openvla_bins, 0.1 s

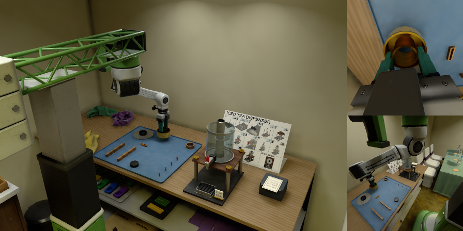R -72 90 2132, 2 90 43, -51 37 -77, 53. Base. Camera 1073, -2 -91 -42

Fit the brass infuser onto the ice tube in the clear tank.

136 123 112 128 128 128 117 128 128 128
